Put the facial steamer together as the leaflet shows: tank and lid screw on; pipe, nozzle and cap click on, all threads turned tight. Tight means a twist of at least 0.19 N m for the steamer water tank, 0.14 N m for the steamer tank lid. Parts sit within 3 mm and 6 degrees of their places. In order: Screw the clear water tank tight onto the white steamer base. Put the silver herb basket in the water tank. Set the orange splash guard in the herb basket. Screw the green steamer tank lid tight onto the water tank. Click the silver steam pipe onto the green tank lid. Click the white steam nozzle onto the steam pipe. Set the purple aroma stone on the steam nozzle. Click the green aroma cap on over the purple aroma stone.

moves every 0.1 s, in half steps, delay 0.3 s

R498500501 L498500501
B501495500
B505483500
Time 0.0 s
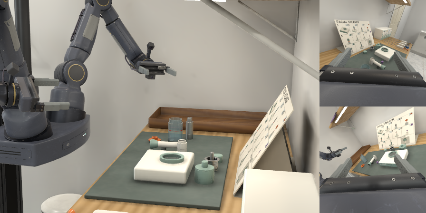C513 R433570602588507546540541418110e378499615 L504573735541507409409492459110e437505782

B509467500
B513454500
B514449499
B513453499
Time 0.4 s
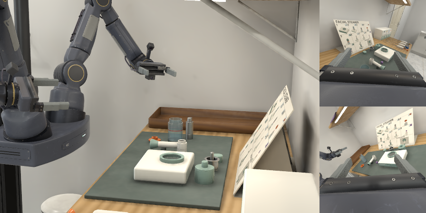C513 R433570599588507546539541418110e378499612 L504573732541507409409491459110e437505779

B510463500
B506480500
R499496507
hold
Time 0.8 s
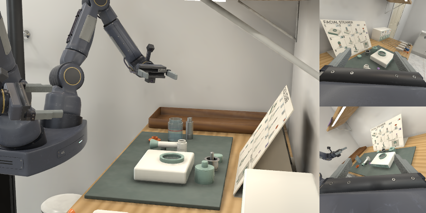C513 R433571575589507546539541418110e378499588 L505573708540507409409492459110e437505755

hold
hold
hold
hold
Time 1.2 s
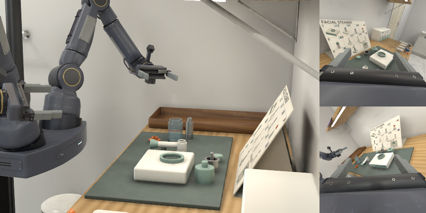C513 R433570575589507546539541418110e378499587 L505573708541507409409492459110e437505754

hold
L498500501501500502468
L502506499503502507500
L506514500504502516500
L511526500508502525500
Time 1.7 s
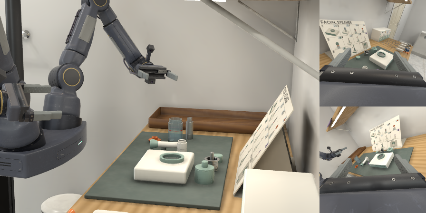C513 R433570574589507546539541418110e378499587 L505573707540507409409491459110e437505753

L513534499511504532500
L514538498515504537500
L514536498517502536500
L514536498521498535500
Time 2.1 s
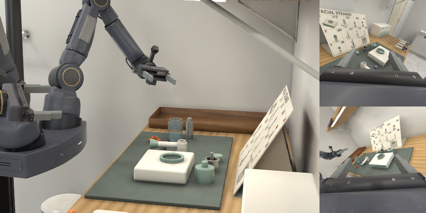C513 R433570574589507546539541418110e378499587 L507578707536519409411478460078e439505753

L513534499523498534500
L513534501526496532500
L512534502527494530500
L510530503528492527500
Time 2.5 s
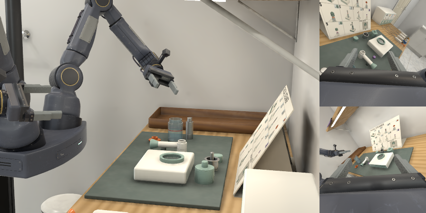C513 R433570574589507546539541418110e378499587 L510586707529539413418462456078e441505752

L510528503530492526500
L510528504532492526500
L510530504531492524500
L509528505533490521500
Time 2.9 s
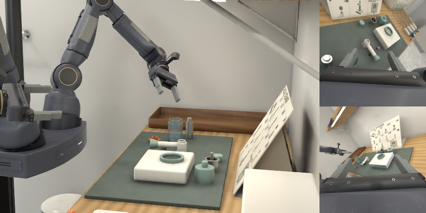C513 R433570574589507546539541418110e378499587 L513593707522561424429456444078e442504749

L507526506534490519500
L507522508535490518500
L507522508537488517500
L507522508537488515500
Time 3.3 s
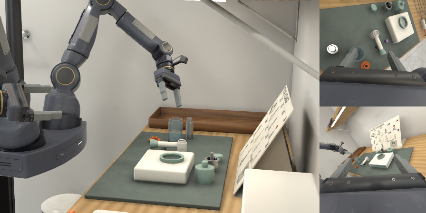C513 R433570574589507546539541418110e378499587 L515599708515580441440460431078e444504745

L507522508536488513500
L507520508538488513500
L506518508538488513500
L506518508538488513500
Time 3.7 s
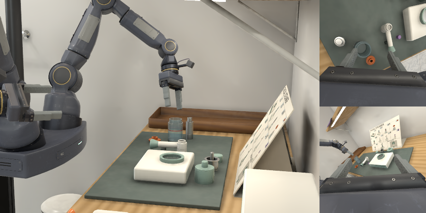C513 R433570574589507546539541418110e378499587 L517604710509593465450474417078e449503738

L506518508537488511500
L505514507529490508500
L502508506519494503500
hold
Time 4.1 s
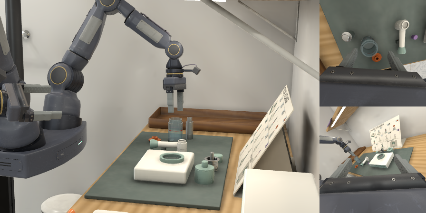C513 R433570574589507546539541418110e378499587 L519608711502600491459493409078e454504729

L497500503503500501500
hold
hold
L500498500
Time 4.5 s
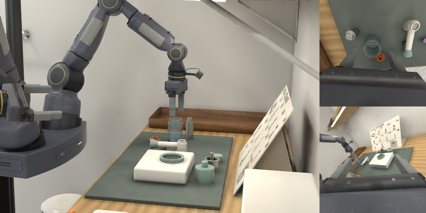C513 R433570574589507546539541418110e378499587 L519609712500600500461500408078e456505725

hold
L498506501e503500490
L496518502e507502480
L496536500e516508470
L496556500e526516463
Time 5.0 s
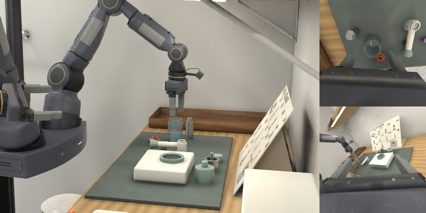C513 R433570574589507546539541418110e378499587 L519609712500600500461500408078e456505725

L494562502e530520462
L496556502e528520469
L496540502e521516483
L498524501e514510492
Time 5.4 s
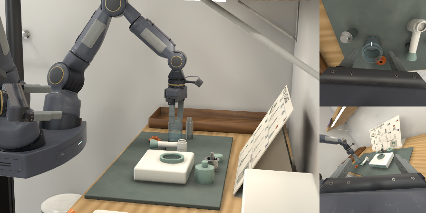C513 R433571574589507546539541418110e378499587 L519620712500600500461500408078e461508717

L499510503
hold
hold
hold
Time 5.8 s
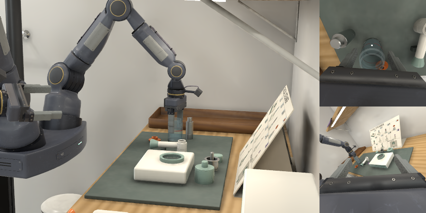C513 R433570574589507546539541418110e378499587 L519626712500600500461500408078e465510715

hold
L498498501
L496496502
hold
L499498503
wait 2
L498498501498498501476
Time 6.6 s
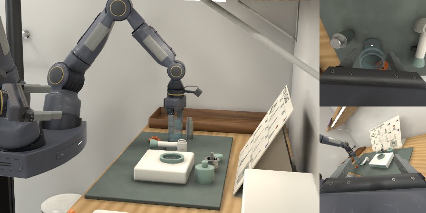C513 R433570574589507546539541418110e378499587 L518625712500600500461500408078e464510715

hold
hold
hold
hold
L498500501
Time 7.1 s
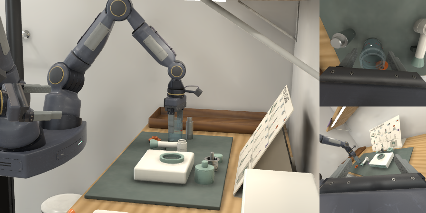C513 R433570574589507546539541418110e378499587 L518625712500600500462499407065e464510715

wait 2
L498472494500502500500
L496444480
L496430448501506497500e458474467
L492436417502510499500e462480438
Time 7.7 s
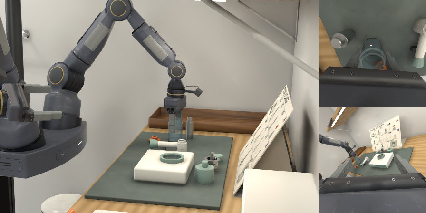C513 R433571574589507546539541418110e378499587 L518624711499600499462499408058e463509715

L492448395500512500500e466490423
L492458391500512500500e470498417
L490464392500512500500e473502423
L490464387500512500500e473506424
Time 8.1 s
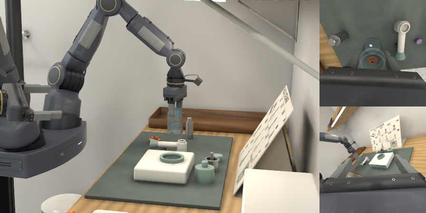C513 R433570574589507546539541418110e378499587 L517611696500600500456500410058e455505705

L490466387498512501500e477512429
L490470387498512501500e479518427
L490478387500512500500e481524428
L491488385500512500500e490528435
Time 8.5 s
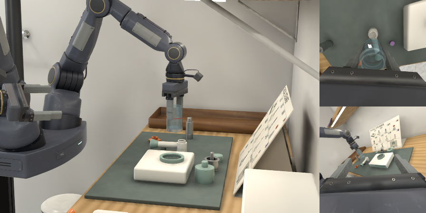C513 R433571574589507546539541418110e378499587 L516604673500600500449500414058e450506689

L491498385500512500500e500534442
L492508386497512499500
L490518387497512499500
L491524389498512501500
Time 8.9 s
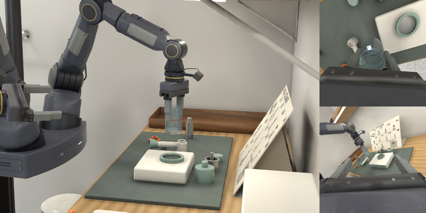C513 R433571574589507546539541418110e378499587 L515601649500600501441500419058e448512675

L492522408500510500500
L494518433500508500500
L496510463
hold
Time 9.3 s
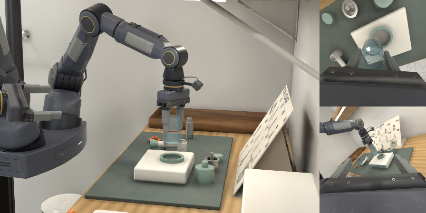C513 R433571574589507546539541418110e378499587 L513605626500600501435500424058e450522664

hold
hold
hold
hold
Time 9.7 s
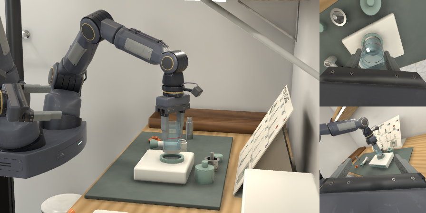C513 R433570574589507546539541418110e378499587 L513607621500600500434500425058e450524662

hold
L500498504
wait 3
L498504501
L498512501499500498500
L499516503
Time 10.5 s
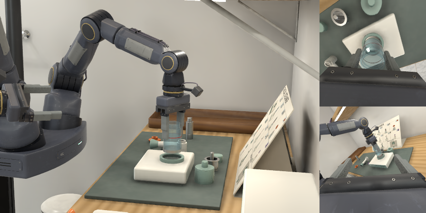C513 R433571574589507546539541418110e378499587 L513607621500600500434500425058e450524662

L499516503
L499514503
L499514503
L499514503
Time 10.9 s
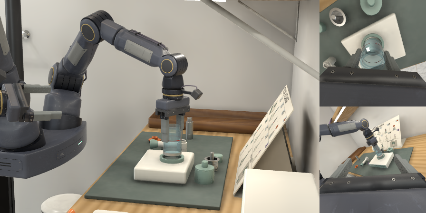C513 R433571574589507546539541418110e378499587 L513610621500600500434500425058e450525661

L498514501
L499510503
hold
hold
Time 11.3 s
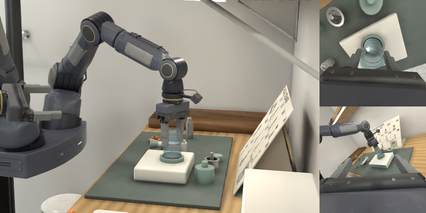C513 R433570574589507546539541418110e378499587 L513613621500600500434500425058e451526661

L499502503498546501500
L499500503498590501500
L499500503500612500500
L499500503500614500500
L499500503500616500500
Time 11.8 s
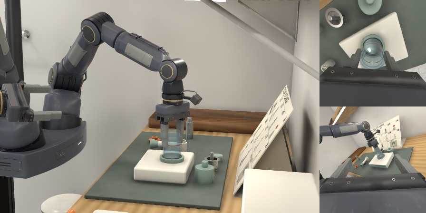C513 R433571574589507546539541418110e378499587 L513613621500600500426500433058e452526662

L499500503498614501500
L499500503498612501500
L499500503500614500500
L499500503500610500500
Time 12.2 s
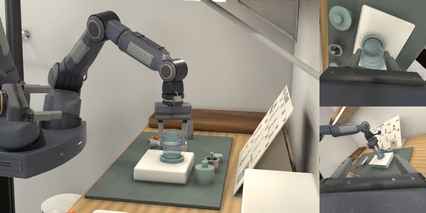C513 R433571574589507546539541418110e378499587 L513613621500600500401500516058e457524668

L499500503500614500500
L499500503500614500500
L499500503500612500500
L499500503500612500500
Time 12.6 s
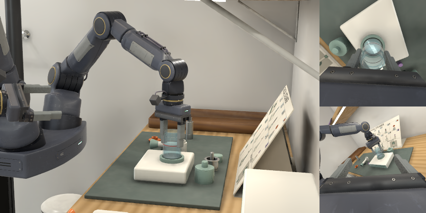C513 R433571574589507546539541418110e378499587 L513613621500600500443500582058e461524672

L499500503500614500500
L499500503500616500500
L499500503500614500500
L501500502500612500500
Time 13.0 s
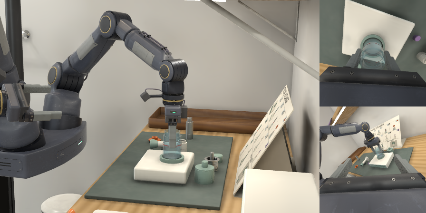C513 R433571574589507546539541418110e378499587 L513614621500600500520500598058e466525677

L501500502500614500500
L501500502500612500500
L498500501500612500500
L498500501500614500500
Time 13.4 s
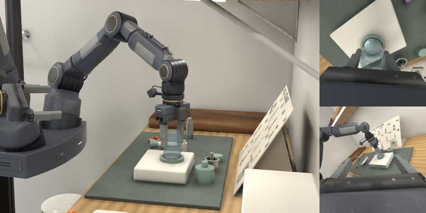C513 R433570574589507546539541418110e378499587 L513614622500600500585500553058e470526681

L498500501500616500500
L498500501500612500500
L498500501500612500500
L498500501500612500500
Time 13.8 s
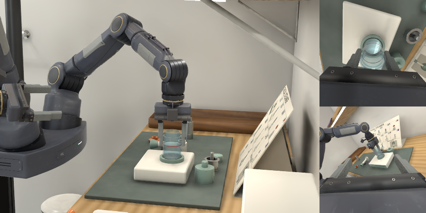C513 R433571574589507546539541418110e378499587 L513614622500600501597500475058e474529684

L498500501500612500500
L498500501500614500500
L498500501500614500500
L498500501500612500500
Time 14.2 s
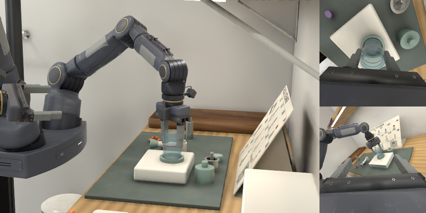C513 R433571574589507546539541418110e378499587 L513614622500600501550500413058e477531687

L498500501500612500500
L498500501500612500500
L499500503500606500500
L499500503500570500500
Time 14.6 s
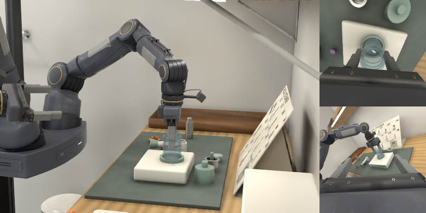C513 R433571574589507546539541418110e378499587 L513614621501600500471500404058e481534690

hold
hold
L497500503
L497500503500502500516
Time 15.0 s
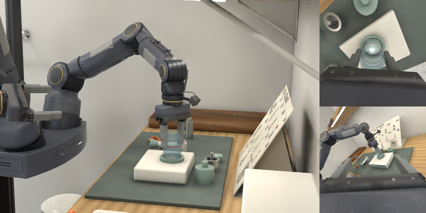C513 R433571574589507546539541418110e378499587 L513614621501600500422500437058e482536691

hold
hold
hold
hold
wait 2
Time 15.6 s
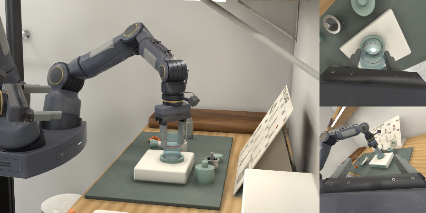C513 R433571574589507546539541418110e378499587 L513614621500600500422500438072e482536691

hold
L499470503500472500500
L499440503498440501500
L503422503497410499500
L506424504495390498500
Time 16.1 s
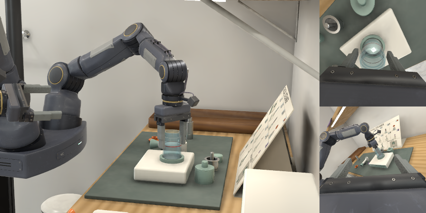C513 R433571574589507546539541418110e378499587 L513613621500600500426500433073e482535691

L511438506492382497500
L516456508490382496500
L521468509486382497500
L522476511484384498500
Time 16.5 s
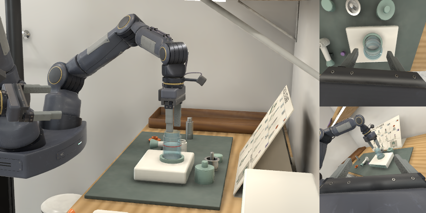C513 R433571574589507546539541418110e378499587 L514598622503600497489497401073e476527692

L522486511480384499500
L519494509478384500500
L522500511476382504500
L522504511474382504500
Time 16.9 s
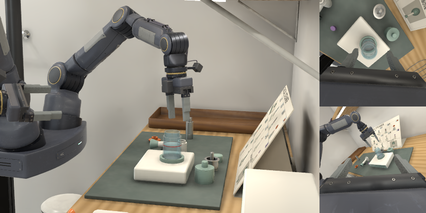C513 R433571574589507546539541418110e378499587 L519593623510599491566487426073e472521694

L521508509471384508500
L519510509470384510500
L519512509466384512500
L519512509464388513500
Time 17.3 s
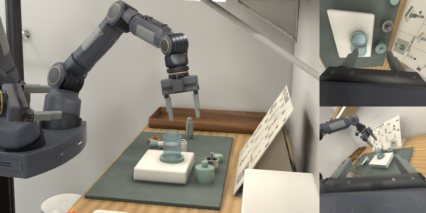C513 R433571574589507546539541418110e378499587 L524594625518597484598483503073e468516695

L522514511461386516500
L521514509460388519500
L519516509459392521500
L519516509457392522500
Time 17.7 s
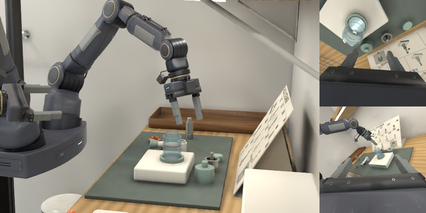C513 R433571574589507546539541418110e378499587 L528597626525594477564502577073e464513694

L519518509453392523500
L518518508452392526500
L519518509449394528500
L519520509448396530500
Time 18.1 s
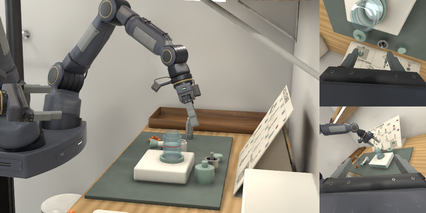C513 R433571574589507546539541418110e378499587 L532601628531590470492534594073e461512691

L520520511446396531500
L521518509445398534500
L519518509443402534500
L519520509441406535500
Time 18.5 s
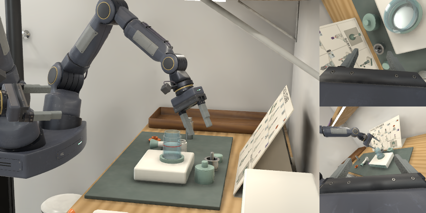C513 R433571574589507546539541418110e378499587 L537605629538585464427552544073e460513688

L519520509438406538500
L518518508438412538500
L515516509446424533500
L512510508460444525500
